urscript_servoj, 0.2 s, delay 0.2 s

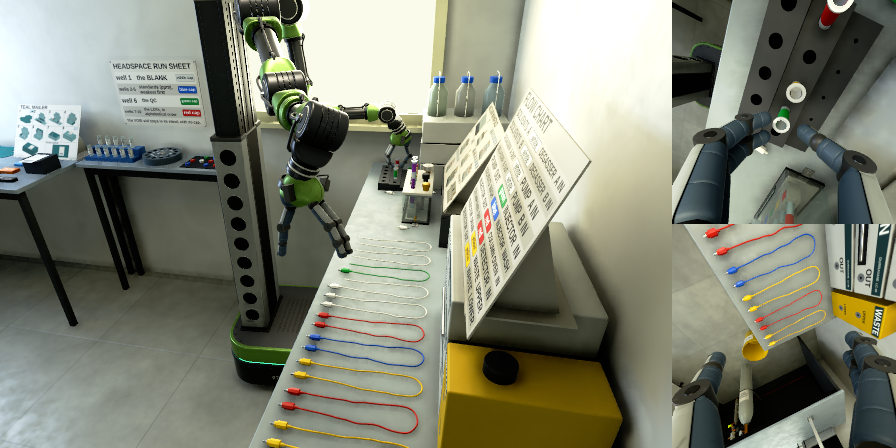R joints 65 58 40 -25 -108 -46, 341 -879 322, 17 -27 -95, 91 -33 26, 126, tips 0 -75 146, 12 74 147, -12 74 147. L joints -3 -1 95 -11 -61 -161, 501 214 97, -10 -2 -99, 96 24 -10, 28, tips 0 23 145, 12 -22 147, -12 -22 147. Torso joints 825. Base. Camera 499 -1583 757, -13 87 -47, 99 13 -3
servoj([1.1387, 1.0050, 0.6926, -0.4441, -1.8805, -0.7949]) # right
rq_move(0) # right
set_thumb([0.000, -0.075, 0.146]) # right
set_index([0.012, 0.074, 0.147]) # right
set_middle([-0.012, 0.074, 0.147]) # right
servoj([-0.0450, -0.0221, 1.6586, -0.1863, -1.0681, -2.8067]) # left
rq_move(198) # left
set_thumb([0.000, 0.023, 0.145]) # left
set_index([0.012, -0.022, 0.147]) # left
set_middle([-0.012, -0.022, 0.147]) # left
set_torso([0.825])
set_base([0.000, 0.000, 0.0000])

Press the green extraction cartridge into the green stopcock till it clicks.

servoj([-0.0455, -0.0155, 1.5788, -0.2010, -0.9998, -2.7800]) # left
set_index([0.012, -0.022, 0.146]) # left
set_base([0.000, 0.000, -0.0001])
